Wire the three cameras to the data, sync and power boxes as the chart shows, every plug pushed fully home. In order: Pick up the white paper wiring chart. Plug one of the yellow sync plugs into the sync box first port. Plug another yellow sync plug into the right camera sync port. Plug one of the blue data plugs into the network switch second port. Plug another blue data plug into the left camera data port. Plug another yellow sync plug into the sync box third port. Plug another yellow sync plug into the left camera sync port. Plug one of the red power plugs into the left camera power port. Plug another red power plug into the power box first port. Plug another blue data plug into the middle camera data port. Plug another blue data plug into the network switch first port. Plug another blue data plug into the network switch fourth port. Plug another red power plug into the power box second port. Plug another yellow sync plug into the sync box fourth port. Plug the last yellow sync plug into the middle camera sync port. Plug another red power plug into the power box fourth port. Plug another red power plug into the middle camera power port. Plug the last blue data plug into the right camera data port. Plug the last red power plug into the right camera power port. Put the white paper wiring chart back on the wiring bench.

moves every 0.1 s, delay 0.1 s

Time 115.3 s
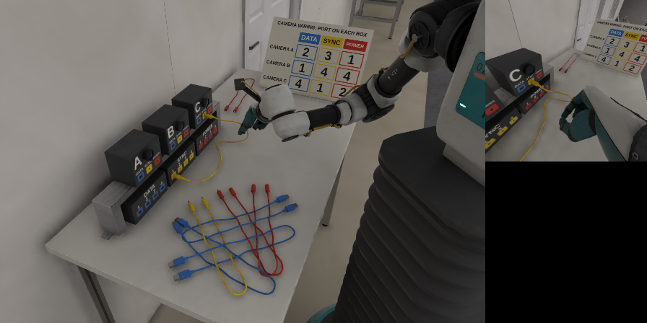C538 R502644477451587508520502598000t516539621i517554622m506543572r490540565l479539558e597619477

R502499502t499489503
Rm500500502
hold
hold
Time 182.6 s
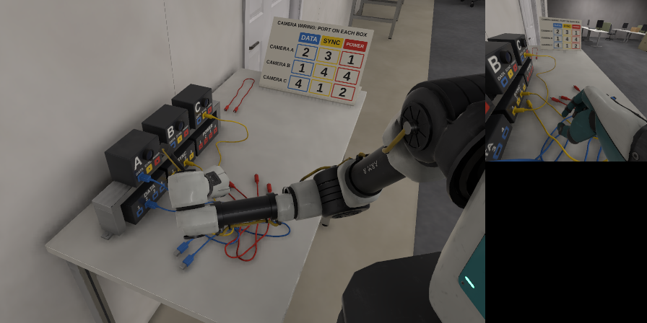C538 R474658427470584545580497559000t516535623i516556624m506543573r490541565l478539559e552622383

R490516507498509504500t500499501i499504501m500500501r500500501l501500500
R494520510
R498514508t499492503m500500502r500500502
Rl500500501
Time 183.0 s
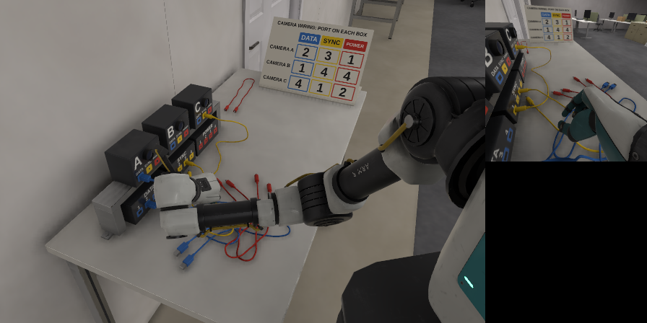C538 R471664430470584546583500555005t515532624i515561625m506544575r490541566l479539559e545622380

hold
hold
R503499500
hold
R502500501
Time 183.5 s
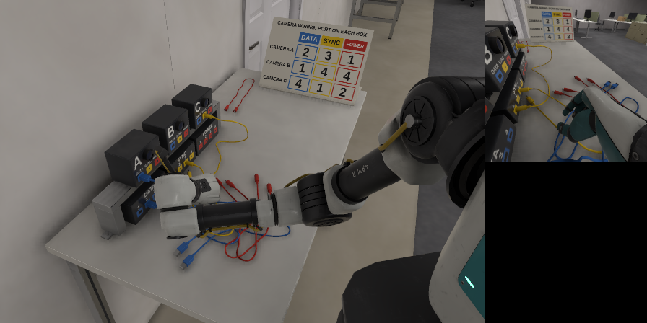C538 R471664430470584546583500555007t515531624i515562625m506544575r490541566l479539560e546622380

hold
hold
R503498500
hold
hold
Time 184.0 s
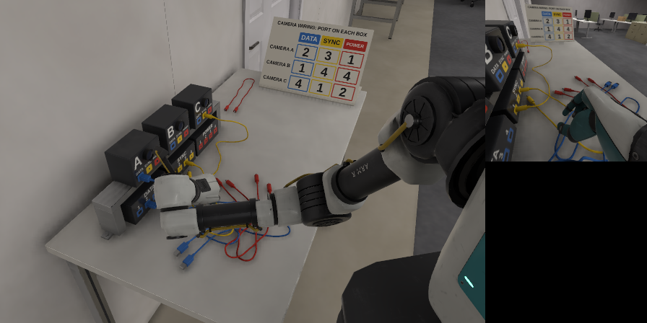C538 R471664430470584546583500555007t515531624i515562625m506544575r490541566l479539560e546622380

R496507511
R490514520
R492518517
R498517507
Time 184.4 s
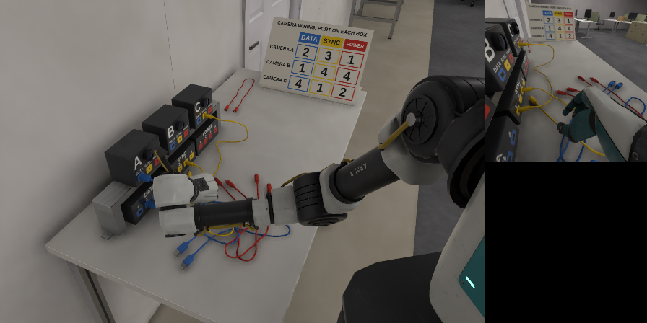C538 R467669436470584546583500555007t515531624i515562625m506544575r490541566l479539560e540620379

R503515500
R504510498
R503506498
R503503499
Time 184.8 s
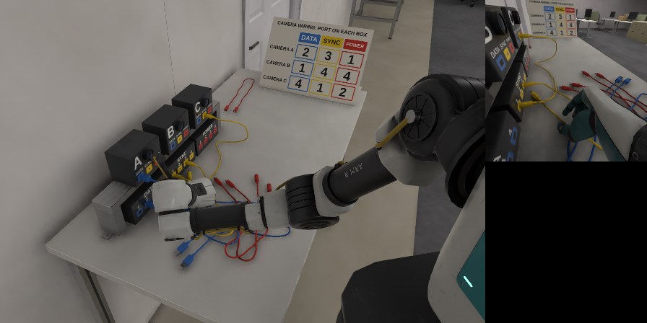C538 R467674436470584546583500555007t515531624i515562625m506544575r490541566l479539560e539621377

R502501500
hold
Rt499499500
Rt499504500i500495500
hold
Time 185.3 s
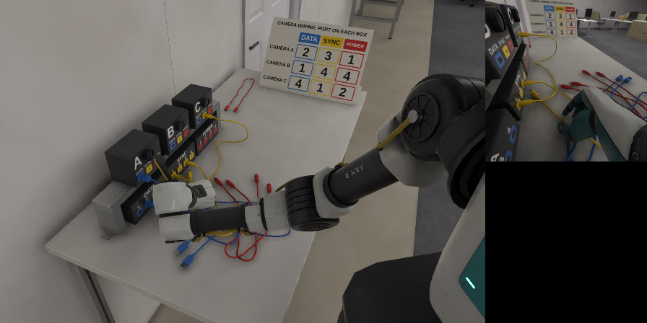C538 R467675436470584546583500555006t516532624i515562625m506544575r490541566l479539560e539621377

Ri501495500
Rt499504500i501494500
Rt499504500i501495500
Rt499505500i501494500
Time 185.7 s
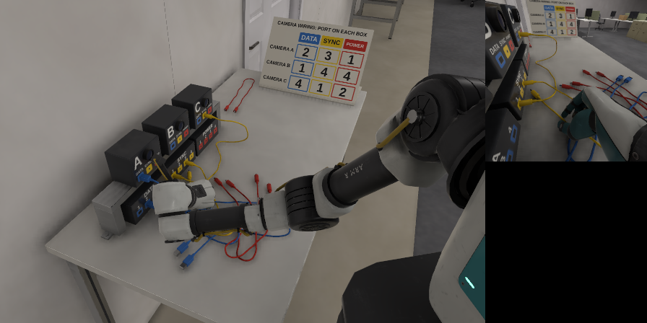C538 R467674436469584546583500555000t516535625i516555626m506543574r490541566l479539560e539621377

Rt499506500i501494499
Rt499507499i501493498
Rt499509499
hold
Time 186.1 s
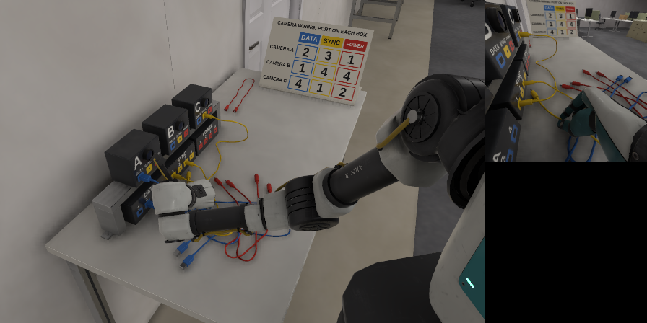C538 R467674436469583546583500555000t516537626i517553626m506543574r490541566l479539560e539621377

Rt500510497i501492498m500500499r500500499l500500499
Rt500515494i502486495m500500497r500500497l500500498
Rt501519493i503482493l501500497
Rm500500497r500500497
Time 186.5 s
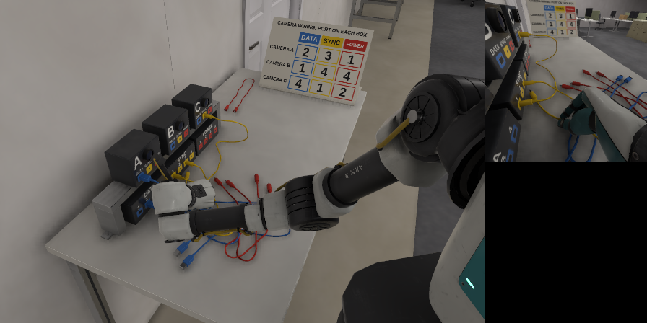C538 R467674436469583546583500555000t516537626i517551625m506543572r490541564l479539558e539621377

Rt501522493i503483493m500500497r500500497l501501497
Rm500500497r500500497
Rm500500497r500500497l500500498
Rm500500497r500500497l500500498
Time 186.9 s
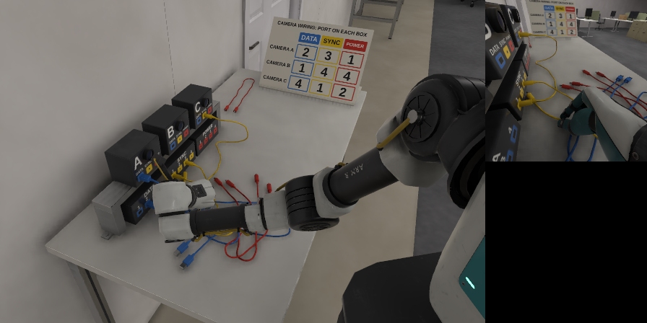C538 R467674436469584546583500555000t517538626i518552626m506544569r490541561l479540555e539621377

Rm500500497l500500498
Rm500500497r500501497l500501498
R505501499500500500500m500500497l500501498
R506501496500499500500m500501498
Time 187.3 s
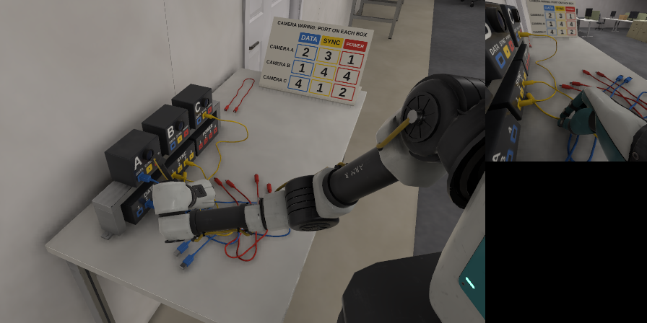C538 R467674436469583546583500556000t517538626i518553626m506544564r490541557l479540552e539621377

R509500491500498500500m500501498r499501499l500501499
R513500486500497500500m500501499
R516500484r499501499
R516500485500498499500r500501499l500501500
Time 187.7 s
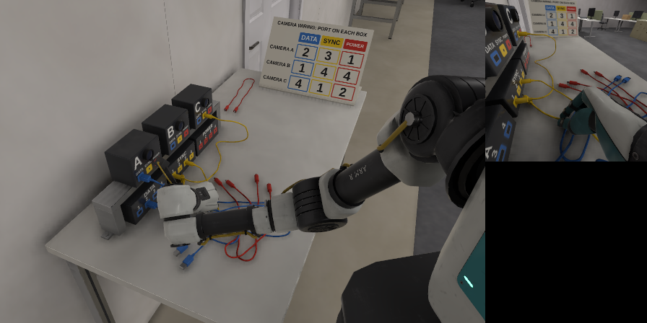C538 R470674432468583545581500558000t517538626i518553626m506545563r490542556l478541551e545623377

R512500489500498499500
R508500494
R504500498
hold
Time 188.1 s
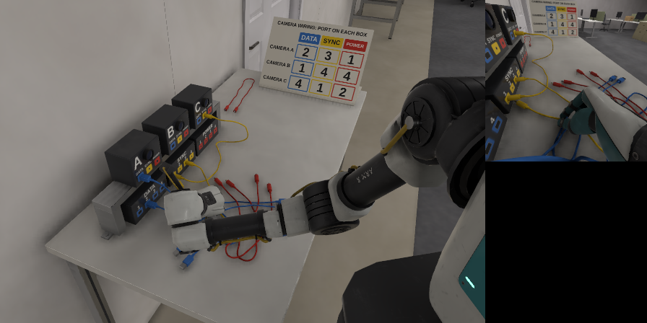C538 R473674429467584544580500560000t517538626i518553626m506545563r490543556l478542551e549624377

hold
hold
R506500497500499500500
R510500494500498500500
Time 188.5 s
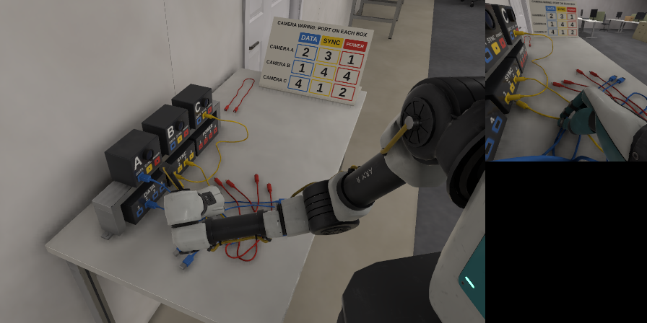C538 R473674428467584544580500560000t517538626i518553626m506545563r490543556l478542551e549624377

R516500490500497500500
R521499487500497500500
R524499486500497500500
R522499488500497500500
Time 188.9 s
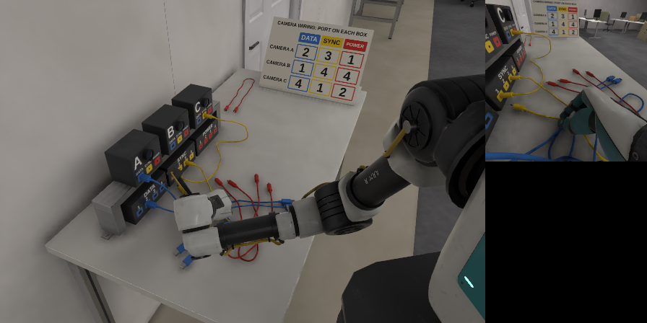C538 R480674423465584542577500564000t517538626i518553626m506545563r490543556l478542551e558626378

R516500491500497500500t499516495i501485495
R510500495500497500500t499512496i500489496
R505500497t499513496i500488496m500500501r500500501l501499501
R504500499t499515495i501487495
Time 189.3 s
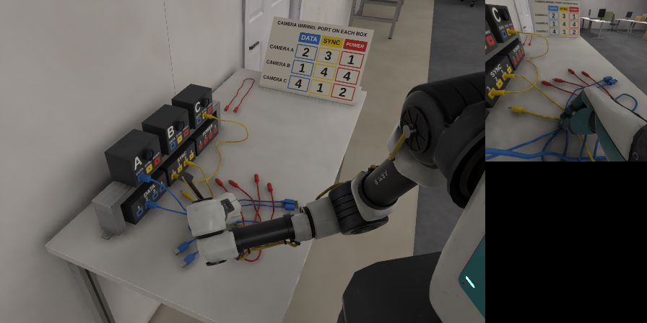C538 R483674421464584541575500566000t516538626i516552626m506545563r490543556l478542551e563626379

Rt500517495i502486495
Rt501518494i503484494r500501499l500500499
Rt501519493i503482493m500500499
R502499499500500500500t501521493i504481493
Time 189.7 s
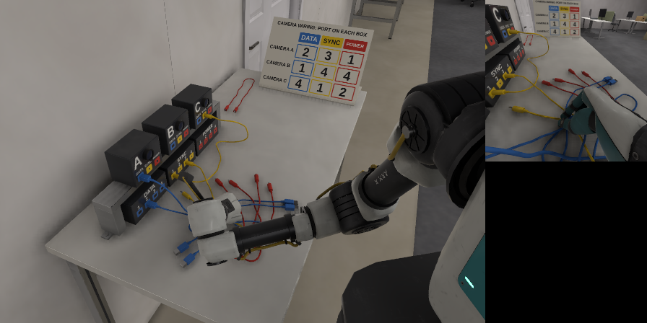C538 R483674421464584541575500566000t518538626i520552626m506545563r490543556l478541551e563626379

Ri501481492
hold
hold
hold
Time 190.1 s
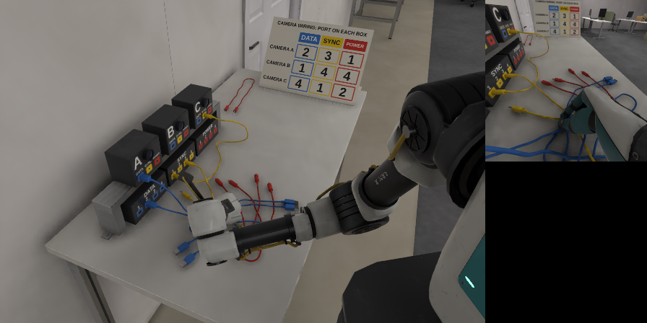C538 R483674421464584541575500566000t517539626i518553626m506545563r490543556l478541551e563626379

Rt500515494i501486494m500500502r500499501l500500501
Rt499504497i499498498m500499506r500498503l501499503
Rt499494498i498508499m500497508r500496507l501498507
Rt499492499i498510499m500499508r500498505l501499505
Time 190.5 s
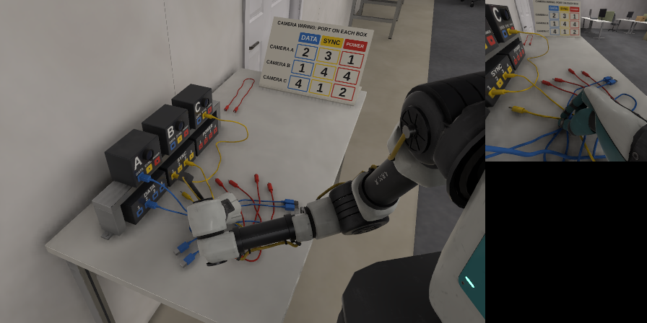C538 R483674421464584541575500566000t516536624i516556625m506543570r490540561l479540556e563626379

Rt498491499i498510499m500500505r500499504l500499503
Rt498492500i498509500m500501503r500500502l500500502
Rr500500502
R502498500i499508501r500500503l500500502
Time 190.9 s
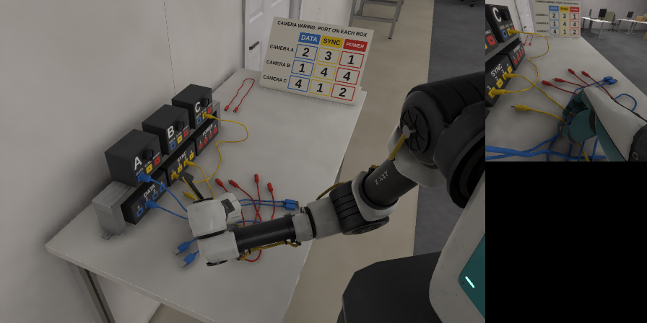C538 R483674421464584541575500566008t515530624i515563624m506543574r490540564l478539558e563626379

R503495500t500505499i500499500r500501501
R503490500t501512498i501492499m500500497r500501498l501500498
R503482500t502515496i502487497r500500497
R502475500t501511497m500500497r500500497
